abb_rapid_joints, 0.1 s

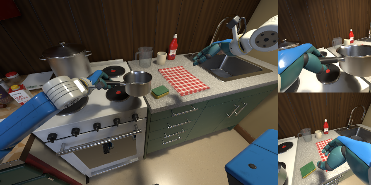R joints 63 119 -53 121 -80 41 -99, 526 -353 247, 34 57 -74, 82 -57 -7, 33, tips 15 23 124, 21 70 125, 4 71 125. L joints 46 46 -34 130 32 -72 83, 553 24 150, 29 -57 -77, -95 -6 -32, 0, tips 14 -42 122, 20 -49 124, 5 -48 123. Torso joints 570. Base. Head -12 41. Camera 135 -13 457, 74 -16 -66, -21 -98 0
T_ROB_R: MoveAbsJ [63.2,119.0,-53.1,121.1,-80.2,41.1,-99.3], vmax, fine, tool0;
T_ROB_R: g_MoveTo 32.8;
T_ROB_R: Set_thumb [15.1,22.9,124.0];
T_ROB_R: Set_index [21.0,70.4,125.1];
T_ROB_R: Set_middle [4.2,71.1,124.9];
T_ROB_L: MoveAbsJ [46.4,46.1,-33.7,130.2,31.7,-72.3,83.4], vmax, fine, tool0;
T_ROB_L: g_MoveTo 0.0;
T_ROB_L: Set_thumb [13.8,-41.7,122.1];
T_ROB_L: Set_index [20.1,-49.0,124.4];
T_ROB_L: Set_middle [4.9,-47.8,122.6];
Set_torso [569.8];
Set_base [0.0,0.0,0.0];
Set_head [-12.0,41.0];

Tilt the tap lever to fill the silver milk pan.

T_ROB_R: MoveAbsJ [63.1,119.3,-53.4,121.0,-79.7,40.6,-99.8], vmax, fine, tool0;
T_ROB_R: g_MoveTo 32.9;
T_ROB_R: Set_thumb [15.2,22.8,124.1];
T_ROB_R: Set_index [21.0,70.5,125.0];
T_ROB_R: Set_middle [4.2,71.2,124.9];
T_ROB_L: MoveAbsJ [46.4,45.8,-33.7,130.2,31.5,-72.2,83.7], vmax, fine, tool0;
T_ROB_L: Set_thumb [19.2,-61.2,113.9];
T_ROB_L: Set_index [19.4,-32.1,116.1];
T_ROB_L: Set_middle [4.4,-44.8,121.0];
Set_base [4.8,-17.8,0.1];
Set_head [-11.8,41.1];
